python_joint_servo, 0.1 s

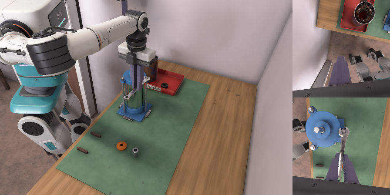R joints 113 43 -106 101 -75 87 -1, 462 -203 225, 1 -1 -100, 84 -54 1, 13. L joints 128 59 -107 112 -67 98 45, 392 274 302, 0 0 -100, -12 -99 0, 0. Torso joints 385. Base. Camera 471 -867 737, 3 76 -65, 100 -2 2
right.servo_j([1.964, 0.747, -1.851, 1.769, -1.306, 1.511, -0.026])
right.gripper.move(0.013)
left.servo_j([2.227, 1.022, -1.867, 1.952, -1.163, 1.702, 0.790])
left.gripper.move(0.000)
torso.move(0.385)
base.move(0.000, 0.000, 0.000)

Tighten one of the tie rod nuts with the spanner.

right.servo_j([1.975, 0.742, -1.855, 1.809, -1.287, 1.499, 0.199])
right.gripper.move(0.000)
left.servo_j([2.228, 1.026, -1.866, 1.953, -1.163, 1.703, 0.789])
